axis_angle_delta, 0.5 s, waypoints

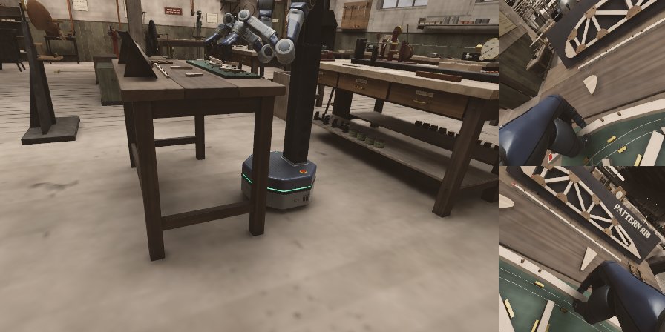R 440 -214 940, 0 1 -100, 99 -17 0, 2, tips 15 34 124, 16 57 125, 7 45 62, -10 42 56, -22 42 51. L 452 91 939, 0 0 -100, -96 -27 0, 2, tips 14 -33 124, 16 -56 126, 6 -45 63, -10 -43 56, -22 -42 51. Base. Camera 1023 1653 1067, -39 -83 -40, -91 41 5

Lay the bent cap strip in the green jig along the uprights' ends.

right position: -1.7 -7.0 -2.1; rotation: -0.59 0.18 -0.79 0.9; gripper: 0.0; thumb: 0.2 1.9 -0.7; index: 0.3 -1.9 -0.8; ring: 0.0 0.0 0.0; little: 0.1 -0.1 0.0
left position: -1.5 -7.0 -2.0; rotation: -0.01 0.12 -0.99 0.5; gripper: 0.0; thumb: 0.6 -2.2 -0.8; index: 0.4 2.1 -0.9; middle: 0.0 0.0 0.0; ring: 0.0 0.0 0.0; little: 0.0 0.0 0.0
base: 0.0 0.0 0.0
